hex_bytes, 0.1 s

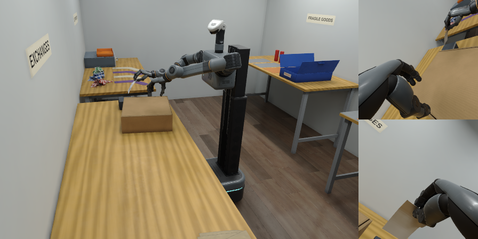R -341 619 2145, -77 61 -21, -59 -79 -15, 0, tips 17 42 122, 24 53 124, 6 53 124, -12 46 119. L -144 582 1734, -22 97 11, 89 24 -40, 56, tips 17 -10 124, 27 -82 125, 6 -83 125, -16 -83 121. Base. Camera 860, 1 41 91, 100 -1 0

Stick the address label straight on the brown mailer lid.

8728147D5800800800FFF8008008008008008008008008008008008007B47E381D7E582889AA018007DC8007FA83A800800836801805844800800800800
